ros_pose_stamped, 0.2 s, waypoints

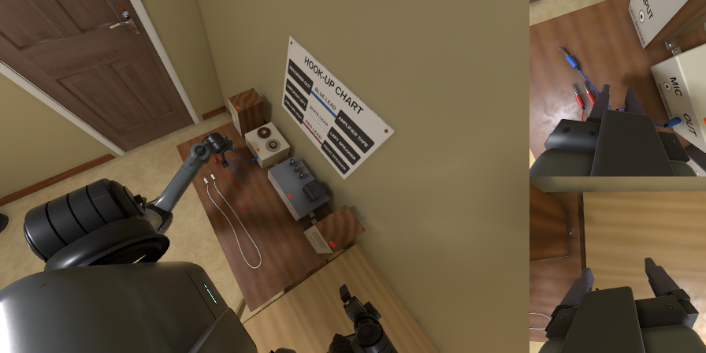R 337 -268 141, 34 0 -94, 1 -100 0, 94. L 395 560 83, 33 35 -88, 74 -68 0, 30. Base. Head 49 66. Camera 199 45 866, 27 31 -91, 75 -66 0
right_pose: {position: {x: 0.3370, y: -0.2683, z: 0.1407}, orientation: {x: -0.985, y: -0.004, z: -0.174, w: 0.001}}
right_gripper: {position: 0.0940}
left_pose: {position: {x: 0.3949, y: 0.5600, z: 0.0833}, orientation: {x: -0.887, y: -0.390, z: -0.227, w: 0.098}}
left_gripper: {position: 0.0303}
base: {forward: 0.0000, left: 0.0000, turn_left: 0.000}
head: {pan: 0.852, tilt: 1.149}

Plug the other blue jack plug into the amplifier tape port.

right_pose: {position: {x: 0.3373, y: -0.2683, z: 0.1408}, orientation: {x: -0.985, y: -0.004, z: -0.170, w: 0.002}}
left_pose: {position: {x: 0.3875, y: 0.5799, z: 0.0814}, orientation: {x: -0.852, y: -0.463, z: -0.217, w: 0.117}}
base: {forward: 0.0000, left: -0.0001, turn_left: 0.000}
head: {pan: 0.850, tilt: 1.149}
